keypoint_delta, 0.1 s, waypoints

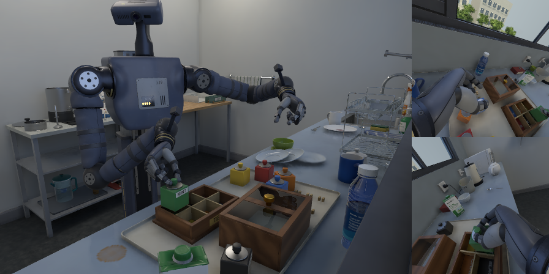R -90 303 693, 57 55 -61, -73 0 -68, 5, tips 15 33 124, 16 60 125, 7 45 63, -10 42 56, -22 42 51. L 259 185 912, -58 58 -58, -71 0 71, 18, tips 15 -24 125, 15 -70 126, 6 -43 74, -10 -40 66, -21 -39 60. Base. Camera 431, 0 26 97, 100 0 0

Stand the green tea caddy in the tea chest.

R502501501493502494499502502t502511497i502490496m500500500r500500500l501499500 L500499500498501503504501497t500500500i500500500m500500499r500500500l501500499 B500500500
